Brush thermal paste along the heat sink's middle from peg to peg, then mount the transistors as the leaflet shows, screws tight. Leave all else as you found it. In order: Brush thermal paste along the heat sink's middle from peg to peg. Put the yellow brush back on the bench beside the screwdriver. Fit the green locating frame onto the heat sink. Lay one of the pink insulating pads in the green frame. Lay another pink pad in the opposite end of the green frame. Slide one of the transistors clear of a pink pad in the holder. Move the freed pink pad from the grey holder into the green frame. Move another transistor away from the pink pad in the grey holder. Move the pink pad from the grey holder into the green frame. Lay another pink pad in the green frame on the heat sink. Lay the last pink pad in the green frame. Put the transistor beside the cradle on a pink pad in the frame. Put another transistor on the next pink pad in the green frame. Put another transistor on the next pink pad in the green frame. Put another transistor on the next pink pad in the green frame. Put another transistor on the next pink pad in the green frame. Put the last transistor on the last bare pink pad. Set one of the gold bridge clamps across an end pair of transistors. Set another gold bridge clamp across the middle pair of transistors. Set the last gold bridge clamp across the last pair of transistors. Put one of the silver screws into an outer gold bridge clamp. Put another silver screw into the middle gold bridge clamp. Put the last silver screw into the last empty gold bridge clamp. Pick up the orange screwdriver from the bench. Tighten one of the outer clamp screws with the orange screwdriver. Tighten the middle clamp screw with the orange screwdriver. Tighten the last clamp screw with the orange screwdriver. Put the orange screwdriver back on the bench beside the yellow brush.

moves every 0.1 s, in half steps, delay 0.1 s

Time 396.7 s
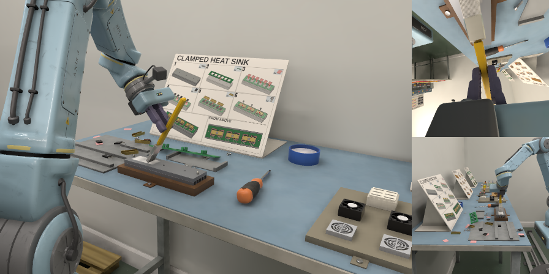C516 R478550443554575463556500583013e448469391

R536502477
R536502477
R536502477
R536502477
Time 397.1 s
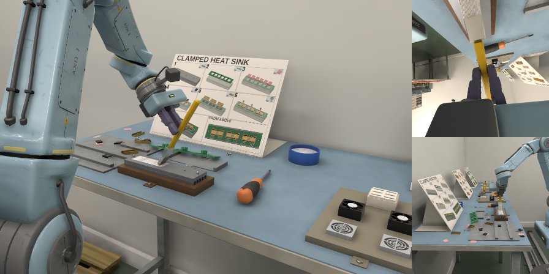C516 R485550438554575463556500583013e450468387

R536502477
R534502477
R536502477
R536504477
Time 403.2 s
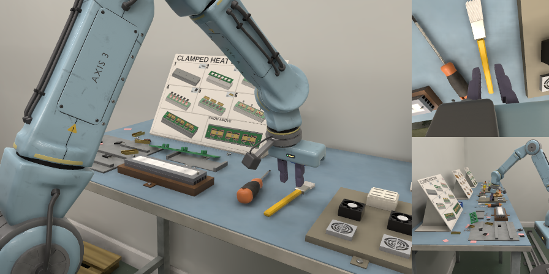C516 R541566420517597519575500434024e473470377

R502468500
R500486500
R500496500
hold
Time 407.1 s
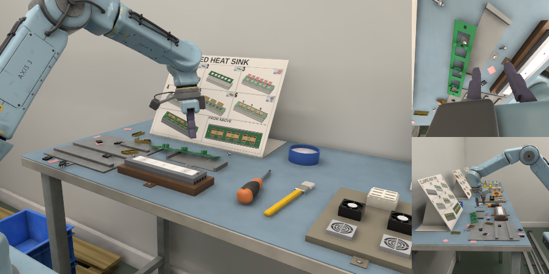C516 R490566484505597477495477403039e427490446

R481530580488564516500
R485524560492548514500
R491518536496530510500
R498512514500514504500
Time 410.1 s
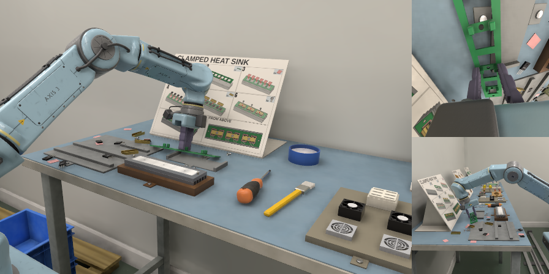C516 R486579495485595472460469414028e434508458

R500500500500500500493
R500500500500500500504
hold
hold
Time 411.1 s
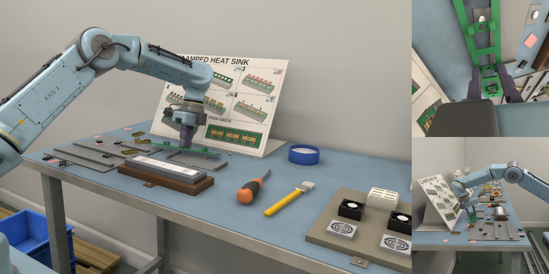C516 R487575495485595472460469414028e434506457

R495472466506504496500
R489484444510506496500
R485488422512508494500
R480486408514510492500
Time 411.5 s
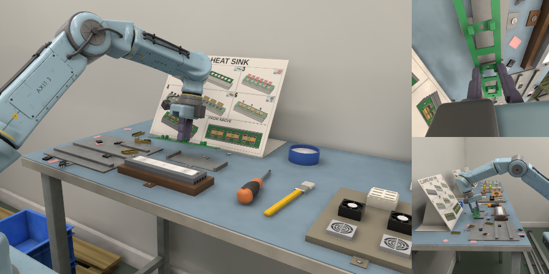C516 R485570486487597479456475414028e428493448

R478484400516510490500
R480482394516510490500
R480484398516510490500
R482486408514510490500
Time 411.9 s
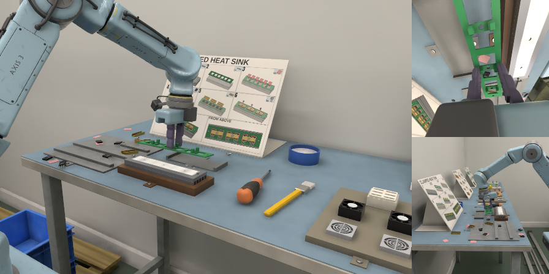C516 R480567464494599492448490415028e419476430

R485490428510508492500
R491496452506504496500
R494502474502502498500
R498506492
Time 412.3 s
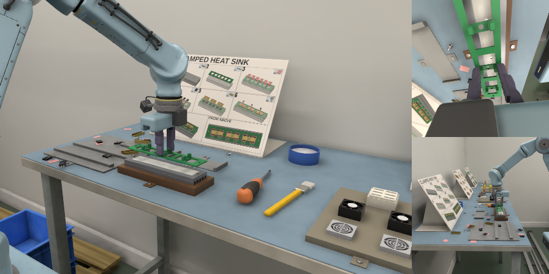C516 R477565451499600500444499417028e415470419

R500508500
R502506500
R500502500
hold
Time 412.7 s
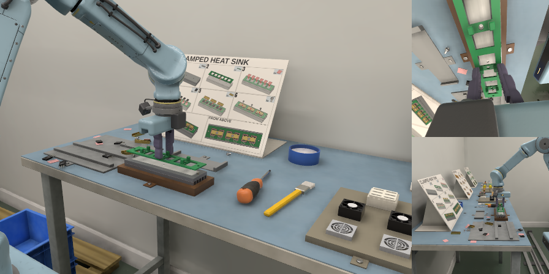C516 R476566450499600499444499417028e415471420

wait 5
R500502500
R500506500500500498500
R498508500502498498500
R498508500502498498500
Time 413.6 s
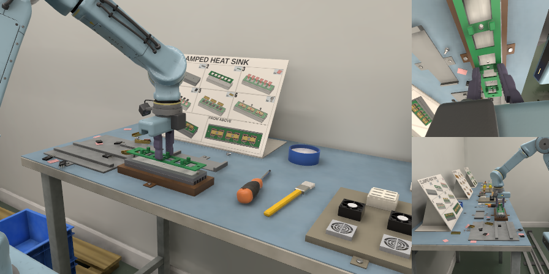C516 R476567450500600499444499417028e415471420

R500508498
R498510500
R500512500
R500512500
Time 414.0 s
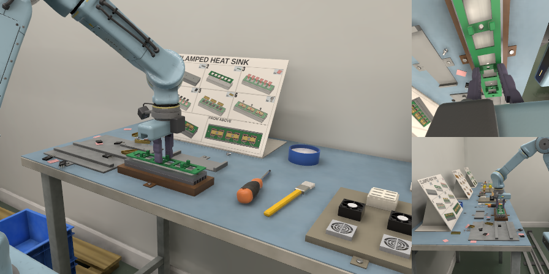C516 R476569450501600500445500417028e415471421

R500510500
hold
R500502500
hold
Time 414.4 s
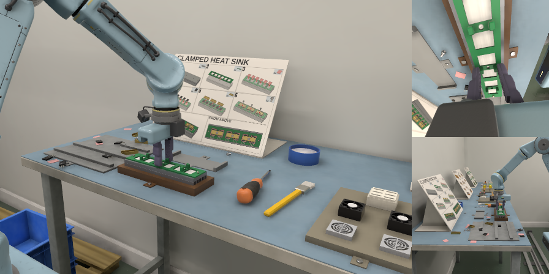C516 R476571450500600500445500417028e416471421

hold
R500502500500500500510
R500502500500500500507
hold
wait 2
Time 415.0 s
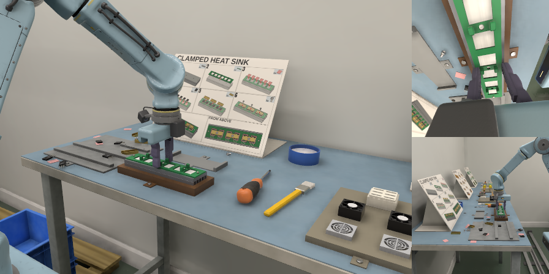C516 R476571450500600500445500417035e416471421

hold
R500492500
R502482502
R502464502
R502452506500504500497
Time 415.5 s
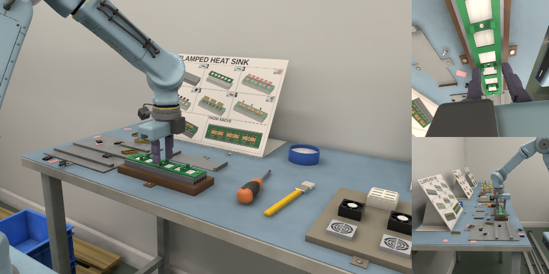C516 R476567450500600500445500417035e415470420

R502460518500518500497
R505476536500532500500
R509492558500548500500e495522552
R511504572500560502500
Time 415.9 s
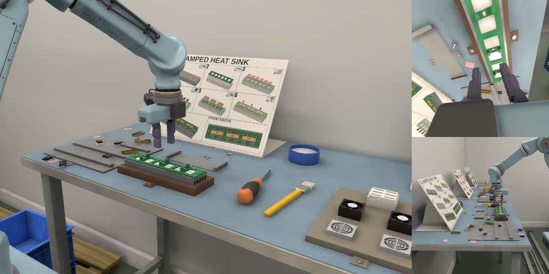C516 R477561456501600500431500428032e413470420

R509522568500556502500
R509534552500546500500
R505544534500528500500
R504548516500512500500
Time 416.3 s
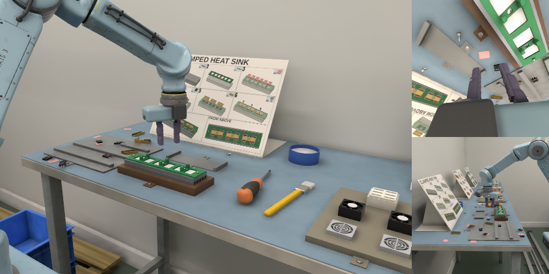C516 R479568470500600499408499461032e414479437

R502538502
R500524500
R500510500
R500502500500500500500
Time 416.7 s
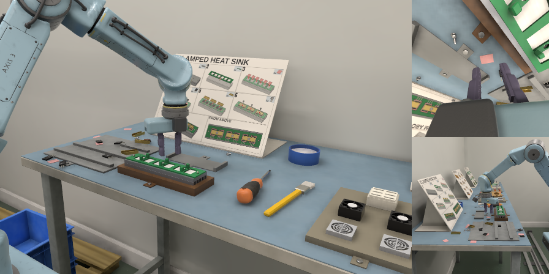C516 R480573470500600499407499462032e415481440

hold
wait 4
R500506498
R502514498
R502524496
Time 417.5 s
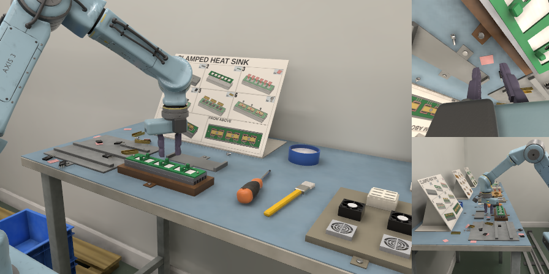C516 R480575470500600499407499462032e416482440

R502528496
R502526496
R502518498
R500512500
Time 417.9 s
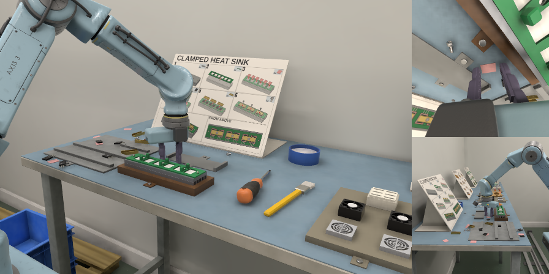C516 R480580469499600499407499462032e417484442

R500508500
hold
hold
R500502500500500500491
hold
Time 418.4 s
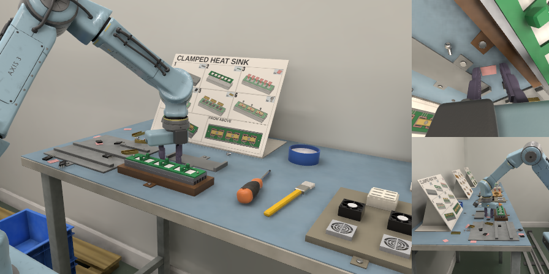C516 R480581469499600499407499462031e418484442

hold
hold
hold
R502502500500500500496
hold
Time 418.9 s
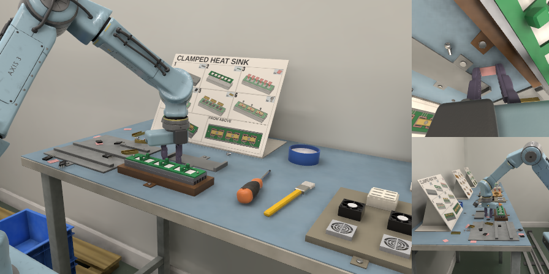C516 R480581469499600499407499462026e418484442

hold
hold
R500490500
R498474500
R498450498500498500500
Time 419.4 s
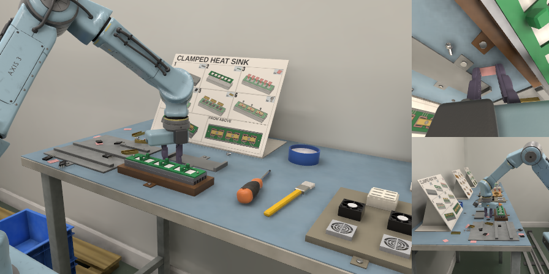C516 R480579469499600499407499462026e417483441

R498432498500492500500
R494426496500478500500
R490432496500462500500
R486454492500442500500
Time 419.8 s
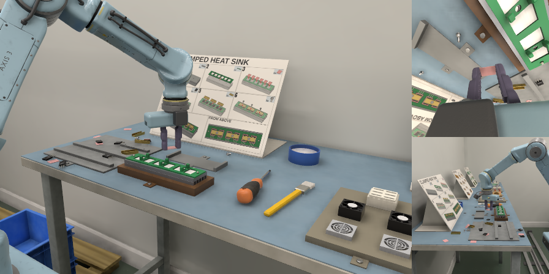C516 R479565469500600499413499451026e414477433

R484476492500424498500
R482490490500416498500
R480498490500414500500
R480500488498414500500
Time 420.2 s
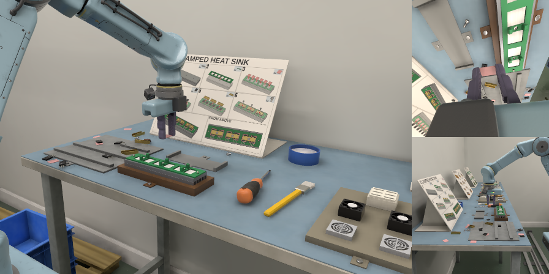C516 R476560467500600500454500411026e414472425

R480500490498414500500
R478500490500412500500
R480502488500412500500
R480500488500412500500
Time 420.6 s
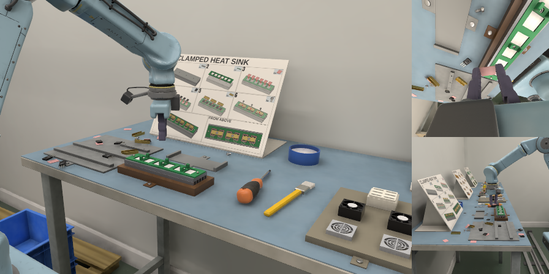C516 R471560464500600500519500402026e414470418

R480500490500414500500
R478500490500412498500
R480500490500412498500
R480500488498412500500
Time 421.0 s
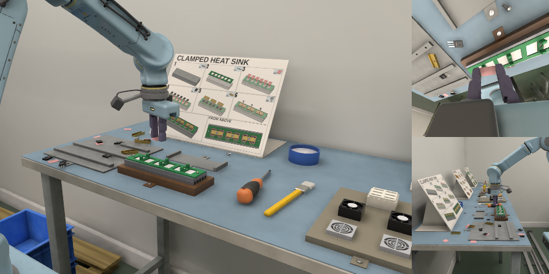C516 R466560462500600500576500435026e414468413

R480500488498412500500
R478500490500410500500
R480500490500412500500
R480500488500412500500
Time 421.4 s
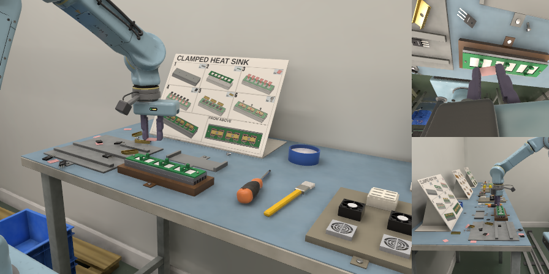C516 R462560460500600500600500496026e413466409

R480500488500412500500
R480500490500414500500
R480502490498418500500
R484508492500432500500
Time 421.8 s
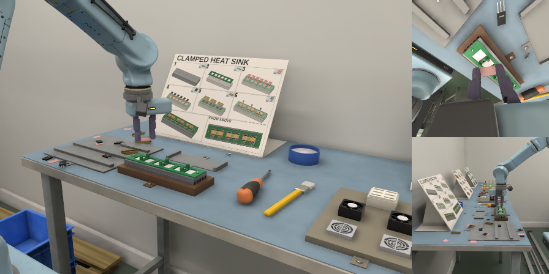C516 R458560457500600500581500558026e412465405

R490518494500448500500
R494528496500468500500
R496534498500484500500
R498530498
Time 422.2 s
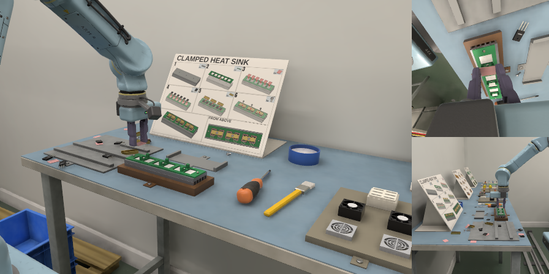C516 R455565456500600499558501582026e413466406

R500520500
hold
R500502500
hold
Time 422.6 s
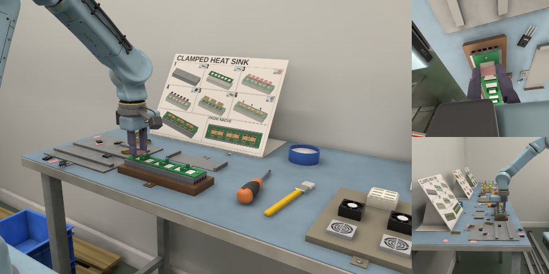C516 R455568456500600500556501583026e414466407

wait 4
R500502500
R500504500500498498500
R500504500
R500504500
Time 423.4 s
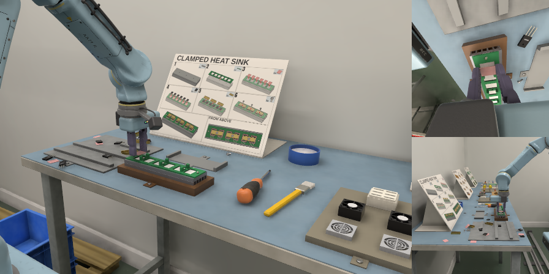C516 R455569456501600500556500583026e414466407

R502506500
R500506500
R500508500
R500508500
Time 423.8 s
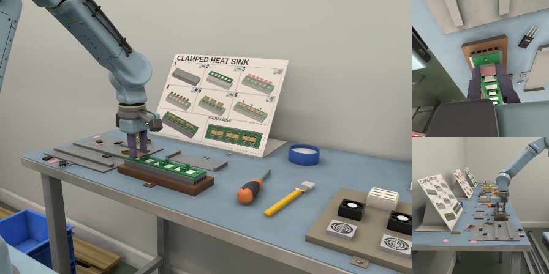C516 R455570456501600500556500583026e415466408

R500506500
hold
R500502500
hold
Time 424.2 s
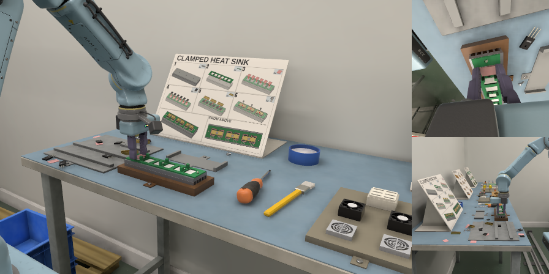C516 R455571456501600500556500583026e415467408

hold
hold
R500500500500500500510
R500500500500500500503
hold
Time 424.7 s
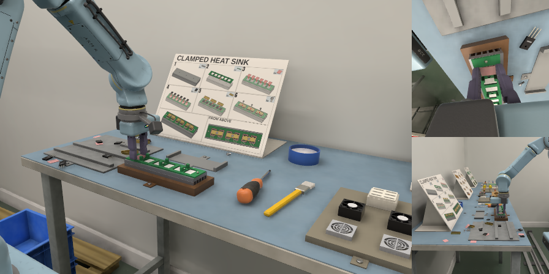C516 R455571456501600500556500583033e415467408

hold
hold
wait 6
R500500500500500500495
hold
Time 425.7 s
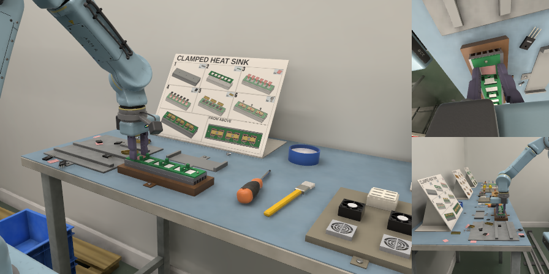C516 R455571456501600500556500583029e415467408

hold
hold
R500500500500500500505
hold
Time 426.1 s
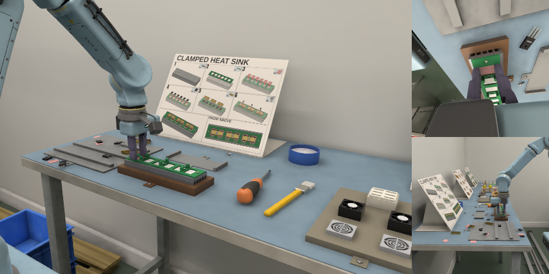C516 R455571456501600500556500583024e415467408

hold
hold
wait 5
R500486500
R500472500
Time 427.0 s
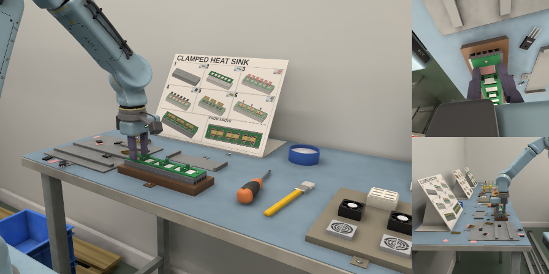C516 R455571456500600499556500583029e415466408

R498466506
R494468518500504500505
R487482540500510500500
R481496566500516500500
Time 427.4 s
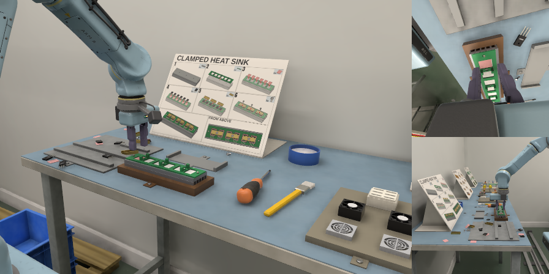C516 R455564459501600500558500582034e413466407

R472506592500522502500
R466508605500528502500
R466510613500530500500
R466510615500530500500e497534582
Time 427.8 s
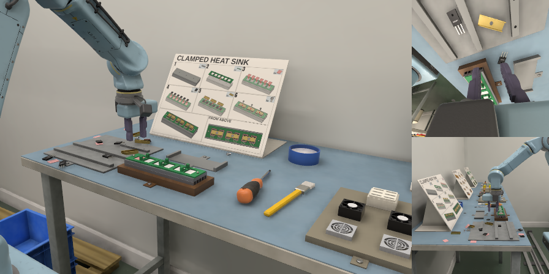C516 R449565479500600499571501570034e415471421

R464508615500528500500
R464508615500528500500
R466508613502528500500
R464508615502530500500
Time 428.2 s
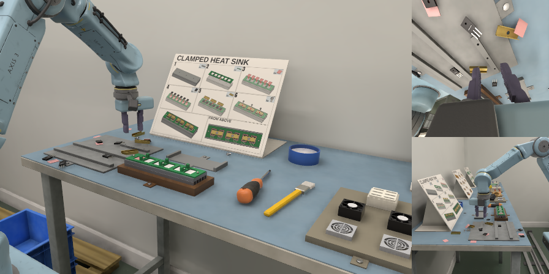C516 R442567504500600499585501553034e414481439

R464508613500530500500
R464508611500528500500
R466508609502528500500
R468508603502526500500
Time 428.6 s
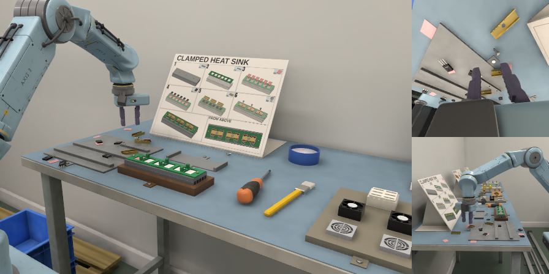C516 R434569529500600499595501532034e411496457

R472508590502522502500
R477506572502516502500
R481502562502514500500
R481504554500514500500
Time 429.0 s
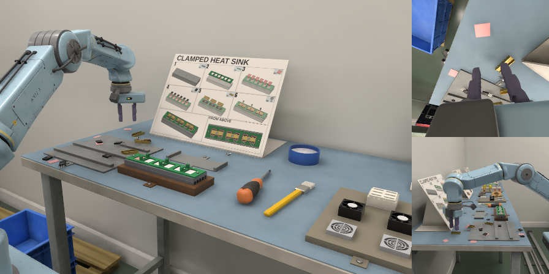C516 R430570548499600500599501517034e409514470

R485508544500512500500
R491508532500508500500
R494508516
R498510506
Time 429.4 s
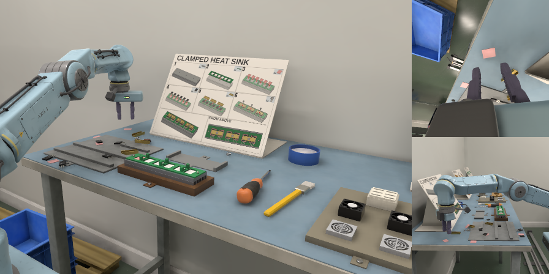C516 R427572556499600499600501509034e409530477

R500506500
hold
hold
hold
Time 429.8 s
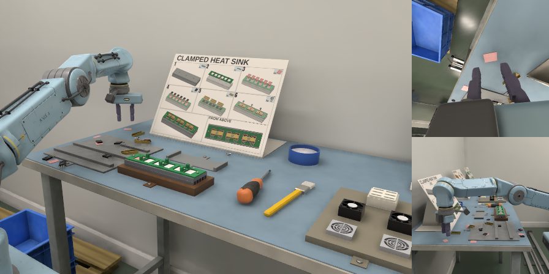C516 R427573556499600499600501509034e409530477

hold
hold
hold
R502500500
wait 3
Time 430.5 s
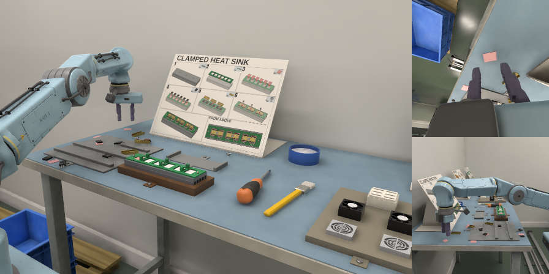C516 R427573557499600499600501509034e410530477

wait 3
R502508500
R504518500
R508526502
R508530504502502498500
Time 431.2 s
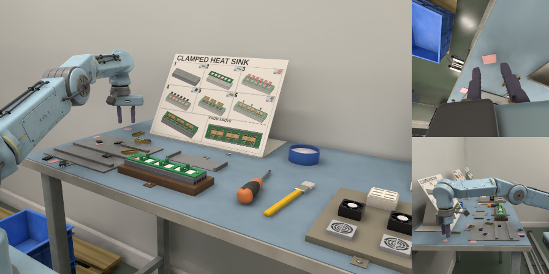C516 R428576557499600499600501509034e410530477

R506528504
R502518500
R502512500
R500508500
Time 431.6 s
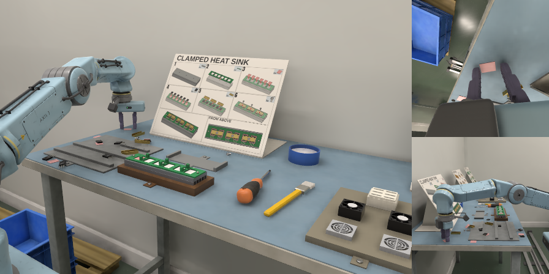C516 R429581557500600500600500508034e410529477

hold
hold
R500502500500500500490
hold
